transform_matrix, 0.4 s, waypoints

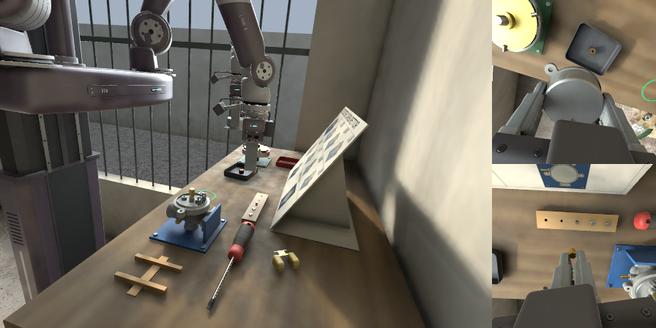R 417 76 120, 1 1 -100, 24 -97 -1, 8. L 294 330 181, 0 0 -100, 15 -99 0, 70. Base. Camera 558 -514 325, -24 92 -32, 96 28 9
right matrix: 0.971 0.237 0.013 0.417 0.237 -0.972 0.011 0.076 0.015 -0.007 -1.000 0.120; gripper: 0.008
left matrix: 0.989 0.147 0.003 0.294 0.147 -0.989 0.000 0.330 0.003 0.000 -1.000 0.181; gripper: 0.070
base: 0.000 0.000 0.000

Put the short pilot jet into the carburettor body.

right matrix: 0.807 0.590 0.000 0.363 0.590 -0.807 0.000 -0.008 0.000 0.000 -1.000 0.159; gripper: 0.000
left matrix: 0.989 0.147 0.004 0.294 0.147 -0.989 0.001 0.329 0.004 -0.001 -1.000 0.182; gripper: 0.060
